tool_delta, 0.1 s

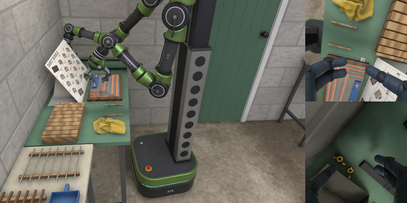R -589 718 1563, 5 100 7, 55 -9 83, 75, tips 0 -47 145, 12 45 146, -12 46 146. L -267 604 1074, 0 100 -1, -96 -1 -27, 33, tips 0 25 129, 12 -24 131, -12 -24 130. Base. Camera 1583, 3 56 83, 100 -5 0

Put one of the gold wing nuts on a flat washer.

R500500505500500500499t500500500i500500500m500500500 L500500500500500500499t500500500i500500500m500500500 B500500500
